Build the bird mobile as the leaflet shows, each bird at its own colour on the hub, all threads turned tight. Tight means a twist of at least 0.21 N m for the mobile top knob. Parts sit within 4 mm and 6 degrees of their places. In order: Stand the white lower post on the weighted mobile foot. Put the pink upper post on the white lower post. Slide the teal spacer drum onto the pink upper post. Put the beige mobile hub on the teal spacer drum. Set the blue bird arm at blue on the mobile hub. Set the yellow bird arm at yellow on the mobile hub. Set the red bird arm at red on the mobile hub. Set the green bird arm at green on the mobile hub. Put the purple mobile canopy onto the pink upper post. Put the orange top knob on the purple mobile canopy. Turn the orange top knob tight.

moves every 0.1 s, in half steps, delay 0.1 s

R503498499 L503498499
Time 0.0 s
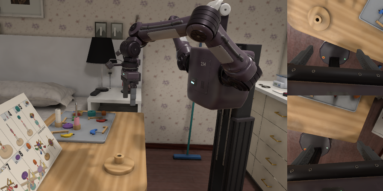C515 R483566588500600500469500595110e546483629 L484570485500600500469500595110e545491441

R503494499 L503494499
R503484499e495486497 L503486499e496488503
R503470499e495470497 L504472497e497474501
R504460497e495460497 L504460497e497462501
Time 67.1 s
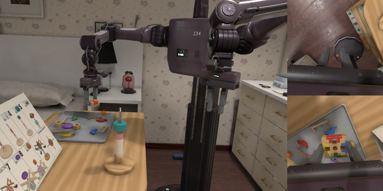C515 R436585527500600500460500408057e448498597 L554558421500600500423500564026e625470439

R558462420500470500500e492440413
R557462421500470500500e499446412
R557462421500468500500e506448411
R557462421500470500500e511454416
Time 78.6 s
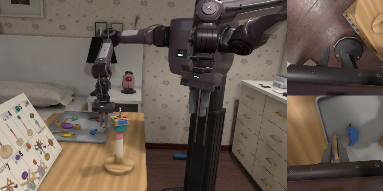C515 R449620536500600501401500514016e452506596 L538558415500600501432500574026e611470425

hold
hold
hold
hold
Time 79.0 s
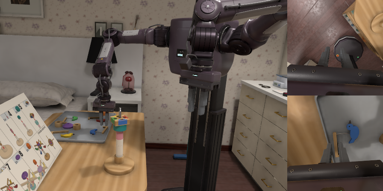C515 R450620538500600500401500515016e452506597 L538557417500600500432500574026e610470424

hold
hold
hold
hold
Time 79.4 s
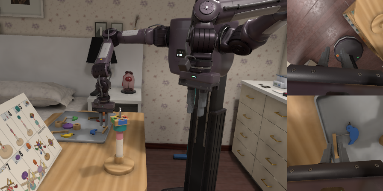C515 R449620537500600500401500514016e452506597 L538558416500600500432500574026e610470424

hold
hold
hold
hold
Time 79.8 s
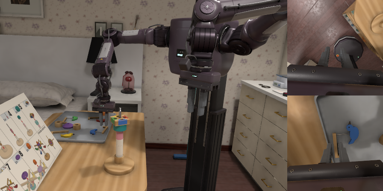C515 R449620537500600500401500515016e452506597 L538557416500600500432500574026e610470424

hold
hold
R501520498
R503540495
R503542495
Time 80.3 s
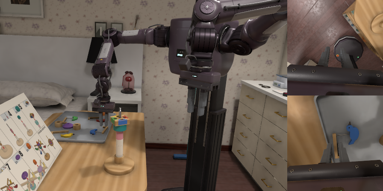C515 R449622537500600500401500515016e452507596 L538557416500600500432500574026e610470424

R501530498498500499484
R502516501
R504504502499500502500
hold
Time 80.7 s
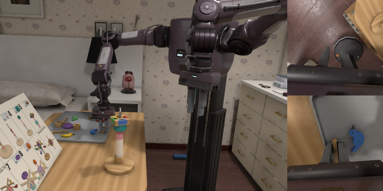C515 R449629536501600500401501515016e452510593 L538558416500600500432500574026e610470424

hold
hold
hold
hold
R506474492496504496500 L488508523506500505500
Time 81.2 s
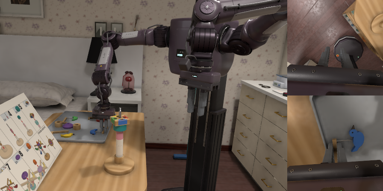C515 R449629536500600500401500515009e452510593 L538558416500600500432500574026e610470424

R515450479491510491500 L475516546511500510500
R525444463487516487500 L466522563515500514500
R535448448484520483500 L460524571519500516500e496536485
R539452439483522480500e498492495 L456526574520500519500
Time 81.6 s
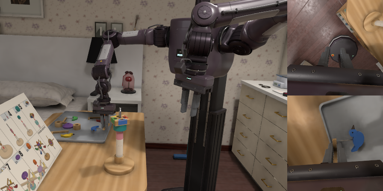C515 R452621531506600493403507521009e452508597 L532561424493599507433490573026e610473423

R539456435484522478500e496494489 L456526574520500519500
R539458435484522478500e496500489 L455526576520500519500
R541460436484520478500e497502492 L456526579520500519500
R541460436485520477500e496502487 L454524578520500519500
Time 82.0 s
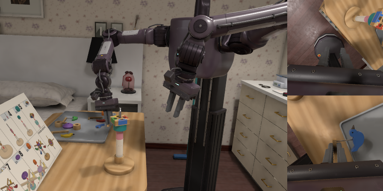C515 R461611517519596480410525536009e452507596 L522567440480596522435471571026e608479420

R542460434487520478500 L456524579520500519500
R540460433488520476500 L455524576520500519500
R542460434488520476500 L455524576520500519500
R541460436488520474500 L455524576520500519500
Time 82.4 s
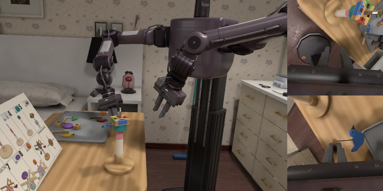C515 R469603505529590468420541544009e452507594 L513572455469589533440455566026e604486418

R539462435488518474500 L459522573521500517500e467534495
R539464437488516474500 L462520566519500516500e465532498
R538464438490516475500 L466518559515500514500e470532496
R532470449493514479500 L472514546512498513500e477528497
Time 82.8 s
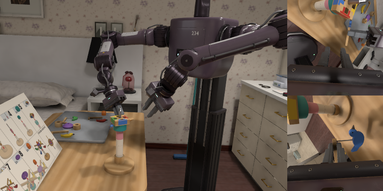C515 R479594488542579455440562551009e451510590 L502578473458577547448437557026e597494417

R526476462495510484500 L480510535509498509500
R514486480496506491500 L492506521504500506500
R506496496
R502498501
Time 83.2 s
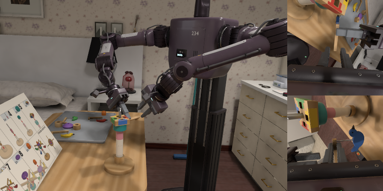C515 R484589480548571448452570553009e451512587 L497580480452571552452430552026e593499417

hold
hold
hold
L500500500
L498500499
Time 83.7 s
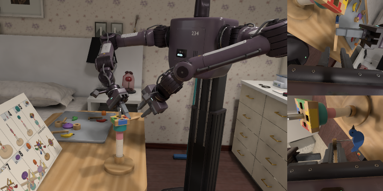C515 R484589480548571448452571552009e451512587 L497580480452571552452430552026e594499417

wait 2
L504498502
hold
L496506507503500499500
L486520520
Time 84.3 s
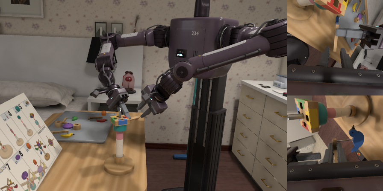C515 R484589480548571448452571552009e451512587 L497580480452571552452430552026e593499417

L479528528501500498500
L479532528
L484528523
L488520519
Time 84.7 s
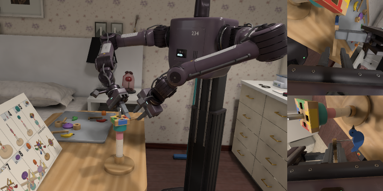C515 R484589480548571448452571552009e451512587 L492586485453571552451430551026e586503418

L494512513500500500474
L499506506
hold
hold
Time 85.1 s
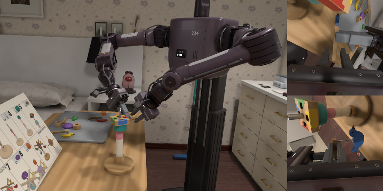C515 R484589480548571448452571552009e451512587 L490590488453571553451430552026e582505419

hold
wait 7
R504500502499500502514
hold
hold
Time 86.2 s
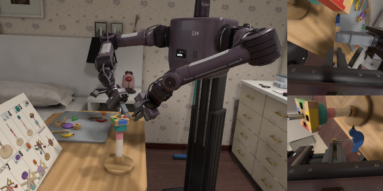C515 R484589480548571448452571552009e451512587 L490590488453571552451430552009e582506419

R503500499500500500500
L504498502
R502498501
hold
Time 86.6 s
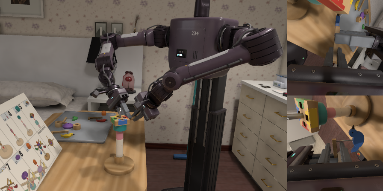C515 R484590480548571448452571552023e451512587 L490590488453571553451430551009e582505419

hold
hold
R493486510
R483472521
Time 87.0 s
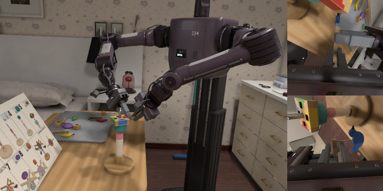C515 R484589480548571448452571552023e451512587 L490590488453571553451430551009e582505419

R475466528502500501500
R467468535505502503500 L502496501496506503500
R456484538511506505500e501476516 L504482496475532519500e488464501
R447500538515506505500 L507468490454558533500e482440504
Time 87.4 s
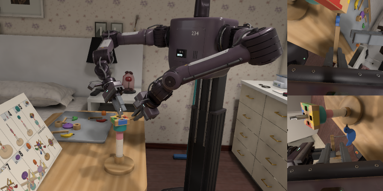C515 R477583487546573449452568555023e452509593 L490589488454572552455430556009e582505419

R443508538517506506500 L508462488447572538500e479432510
R443512538517508506500 L507462486447578538500e483430512
R444514537517508506500 L506462483447580538500e479430519
R444516537516508508500 L505462482449580535500e480432521
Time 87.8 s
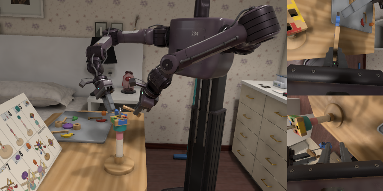C515 R464585495540581456453559565023e452505596 L491581485459579546515456589009e579491420

R444516537516508508500 L503464481450582533500e481434524
R444516537516508508500 L502466479453584532500e485440526
R444518535516508508500 L498464477454586529500e490456520
R444518535516508508500 L499464475457586528500e488458523
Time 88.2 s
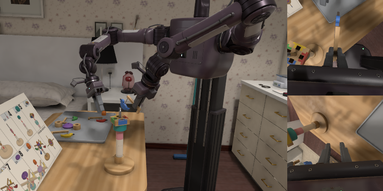C515 R450589503533587464454548575023e452504595 L491573480466586538573499568009e575476425

R444516535515508510500 L498468472458588526500e488460523
R444518537515508510500 L496470471459590524500e486466524
R444520537516510508500 L494470472462592521500e484466528
R443518534515510510500 L495472470463594520500e485470526
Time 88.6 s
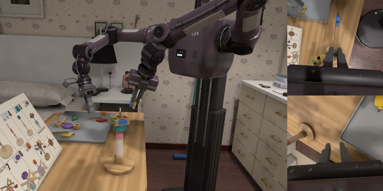C515 R437593510525593473456536582023e451503593 L490566474473591531596527503009e574467430

R444518537515508510500 L494474468464594518500e482472527
R444518535515508510500 L492474467467594517500e480478526
R444518535515510510500 L491478464469596513500e478486521
R444518535514510512500 L489482463471596512500e474488525
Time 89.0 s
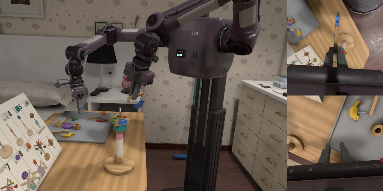C515 R424598518517597482460523589023e450502589 L488561467481596522568529433009e571461436

R443518534512510511500 L488484462473598509500e471490526
R444518535513510509500 L488488462474598507500e468496524
R447516534512508511500 L488494462477598506500e464502522
R451516531512508511500 L488500462479600503500e461508523
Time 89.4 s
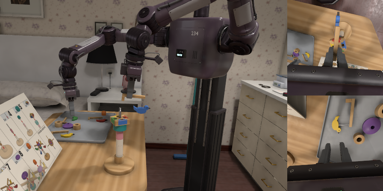C515 R410602525509599491466512593023e449503584 L485558459488598514501514401009e565458441

R459514529511508510500 L488512465479600501500e457522519
R466510523509506509500 L490522470480600499500e454530515
R472508520508506506500 L496530478484600496500e454530515
R478506513506504505500 L500532487487592494500e458528517
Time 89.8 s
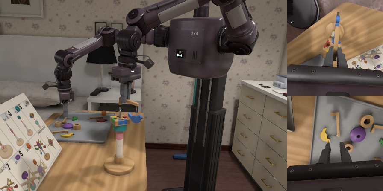C515 R401606531502600498470502595023e449504580 L482561451496600505432501426009e558461444

R489502508 L503522495493556496500
L504506500498520499500
hold
hold
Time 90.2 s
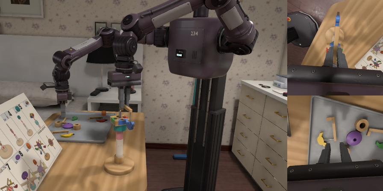C515 R398607532500600500471500596023e449505578 L481565450500600501411501454009e553464446

hold
L503500499
L503502499
R504500500
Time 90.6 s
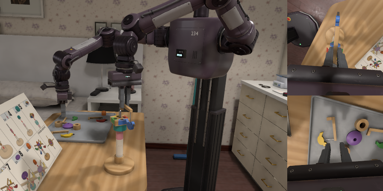C515 R398607532500600500471500596023e449505578 L481566450500600501411501454009e553464446

hold
hold
hold
L504518497
L504536497e485532490
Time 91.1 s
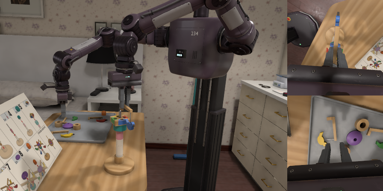C515 R398607532500600500471500596023e449505578 L481566450500600501411501454009e553464446

L503536499e487536487
L504526500e489530490
L504514500499500502500
hold
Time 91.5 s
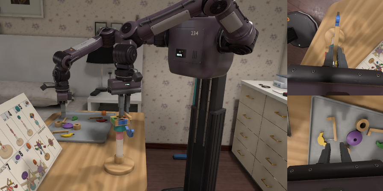C515 R398607532500600500471500596023e449505578 L481573450500600501411501454009e551470443

hold
hold
hold
hold
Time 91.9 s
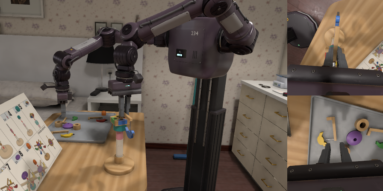C515 R398607532500600500471500596023e449505578 L481573450499600501411500454009e552471443

L504500500
L504502500
L504504500
L503508499
L502510501
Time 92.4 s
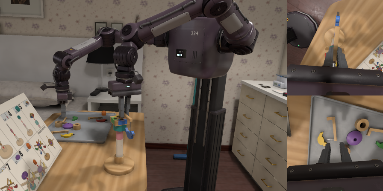C515 R398607532500600500471500596023e449505578 L482574450499600501411500454009e551471443

L502510501
L504510500
L504510500
L504510500
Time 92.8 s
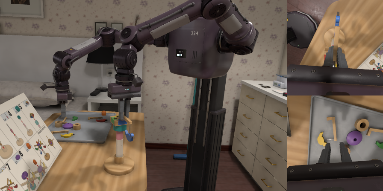C515 R398607532500600500471500596023e449505578 L481577450500600501411500454009e551472443

L504510500
L503508499
L503504499
hold
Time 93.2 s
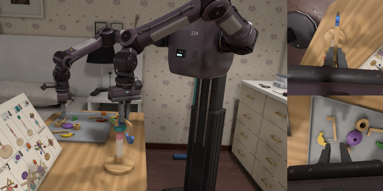C515 R398607532500600500471500596023e449505578 L481579450499600501411500454009e550474442

hold
hold
L504500500500500500514
hold
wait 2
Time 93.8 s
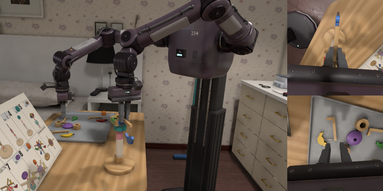C515 R398607532500600500471500596023e449505578 L481579450499600501411500454011e550474442

hold
hold
hold
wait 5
R504516500 L504478500504476502503
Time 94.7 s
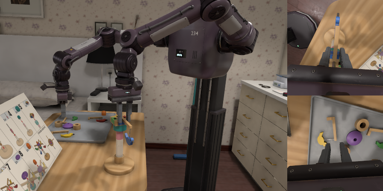C515 R398607532500600500471500596023e449505578 L481579450500600501411500454023e550474442

R504536500 L507460499507448504500
R504544500 L513462497513422505500
R504542500 L519472498516406504500
R504536500 L522476496517398502500
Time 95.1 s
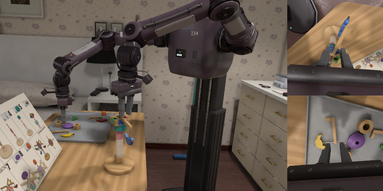C515 R398615532500600500471500596023e449509575 L483572449495600507440503420026e556474437

R504528500 L524478496520398501500
R504514500 L525480499523398498500
L526480497525398495500
L527480496527398491500e546526471
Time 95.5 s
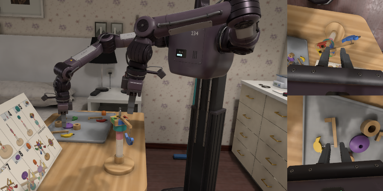C515 R398620532500600500471500596023e450513573 L487568449486598516514517402026e568480427

L527482496530400490500e547528474
L526482497530400488500e548532475
L527484496532402485500e547530479
L527482496535404484500e547530483
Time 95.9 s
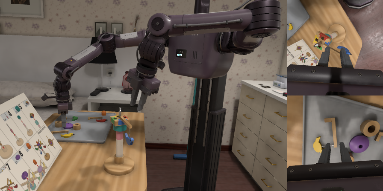C515 R398620532500600500471500596023e450513573 L493564448479595524578531445026e580486421

L527482496538404483500e550530485
L530484495539404480500
L530484495541406476500
L527484496544408475500
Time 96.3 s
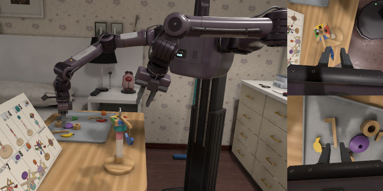C515 R398620532500600500471500596023e450513573 L498560447471590532595524520026e592493417

L527484496545408473500
L529484496547412470500e540520500
L530484495549412469500e545518500
L529484496550414467500e543518504
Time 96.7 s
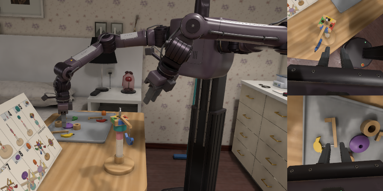C515 R399620532500600500471500596023e450513573 L503558446465585539567494574026e603498416

L528484494553416466500e543520504
L527484496554418464500e541518507
L529486496556420461500e539512506
L529486496558422460500
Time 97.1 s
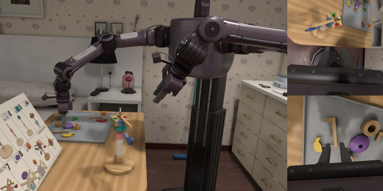C515 R399620532500600500471500596023e450513573 L510554444457577547495446584026e614502418

L527486496556430461500
L517490497535458475500
L507496499511486492500
R501500503
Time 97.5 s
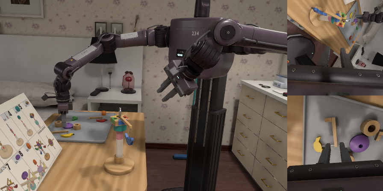C515 R399620532500600500471500596023e450513573 L514552443452571552452429552026e622504420

L501500503500500500500
hold
hold
hold
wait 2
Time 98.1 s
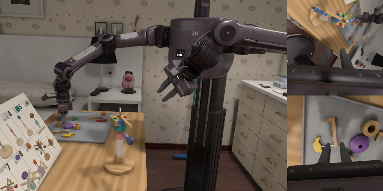C515 R398620532500600500471500596023e450513573 L514552444452571552452429552026e623505420

L501498503
R504496502
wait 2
L504500502
R502510501
R502532501
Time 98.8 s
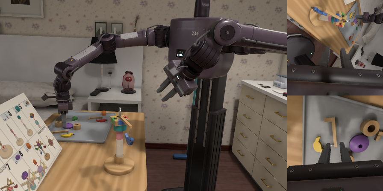C515 R399620532500600500471500596023e450513573 L514552444452571552452429552026e622505420

R502542501
R502534501
R502520501499500502500
R504508502
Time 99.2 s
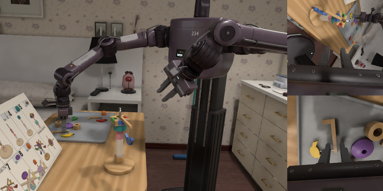C515 R398627532500600500471500596023e451518569 L514552444452571552452429552026e623505420

hold
hold
R504498502500500500477
hold
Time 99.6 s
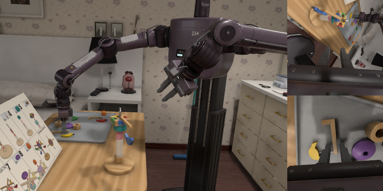C515 R398629532500600500471500596023e451519569 L514552444452571552452429552026e623505420

R502500501
hold
R504498502
hold
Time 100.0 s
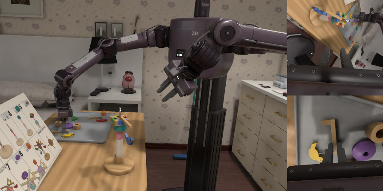C515 R398629532500600500471500596009e451519568 L514552444452571552452429552026e623505420

hold
hold
R514474494496480498500 L495508513
R531450482491456496500e487456525 L491518527
R553446471486432493500e491448531 L488524537
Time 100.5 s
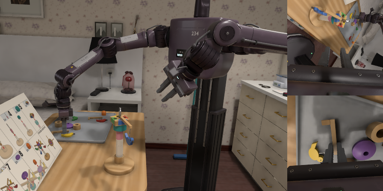C515 R399629532500600500469500595009e450517570 L514552444452571552452429552026e622505420

R572454460482414491500 L486528540
R578458452479408494500 L483532543
R579462450477406497500 L482534545
R581466451473406500500 L482532545
